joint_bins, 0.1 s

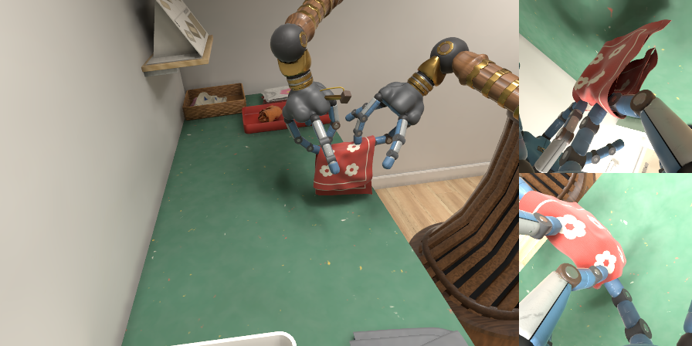R joints 1 78 -98 58 96 -84 55, 691 119 204, -25 0 -97, 97 3 -25, 0, tips 0 -9 178, 141 0 160, 1 10 177, -140 0 160. L joints 71 38 -120 132 -7 -88 63, 581 117 203, 71 1 -71, -71 -2 -71, 0, tips 0 9 178, 139 0 161, 0 -10 177, -140 0 160. Torso joints 482. Base. Camera 867 926 644, 0 -85 -52, -99 7 -10

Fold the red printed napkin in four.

131 127 128 131 126 129 127 0 128 128 128 128 128 128 128 128 128 128 128 128 125 125 128 125 125 128 129 0 128 128 128 128 128 128 128 128 128 128 128 128 128 128 128 128
